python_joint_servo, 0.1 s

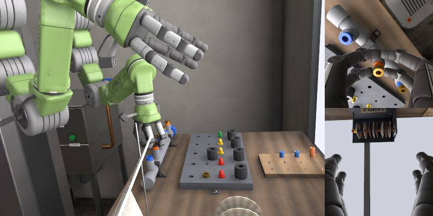R joints 30 -5 54 100 66 -120 -64, 568 -362 368, 82 0 -57, 0 100 0, 126, tips 18 -74 147, 18 74 147, -18 74 147, -18 -74 147. L joints -37 -7 32 91 111 158 104, 379 -29 67, 0 0 -100, -72 70 0, 0, tips 18 9 130, 18 -4 130, -18 -17 130, -18 16 130. Torso joints 735. Base. Camera 613 -794 409, -22 94 -26, 97 20 -10
right.servo_j([0.528, -0.080, 0.939, 1.748, 1.146, -2.102, -1.116])
right.gripper.move(0.126)
right.move_thumb(0.018, -0.074, 0.147)
right.move_index(0.018, 0.074, 0.147)
right.move_middle(-0.018, 0.074, 0.147)
right.move_ring(-0.018, -0.074, 0.147)
left.servo_j([-0.650, -0.119, 0.557, 1.596, 1.933, 2.764, 1.811])
left.gripper.move(0.000)
left.move_thumb(0.018, 0.009, 0.130)
left.move_index(0.018, -0.004, 0.130)
left.move_middle(-0.018, -0.017, 0.130)
left.move_ring(-0.018, 0.016, 0.130)
torso.move(0.735)
base.move(0.000, 0.000, 0.000)

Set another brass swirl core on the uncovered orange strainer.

right.servo_j([0.528, -0.076, 0.923, 1.757, 1.144, -2.099, -1.119])
left.servo_j([-0.650, -0.126, 0.556, 1.587, 1.983, 2.708, 1.862])
left.move_thumb(0.018, 0.008, 0.129)
left.move_index(0.018, -0.002, 0.129)
left.move_middle(-0.018, -0.014, 0.129)
left.move_ring(-0.018, 0.014, 0.129)
torso.move(0.737)
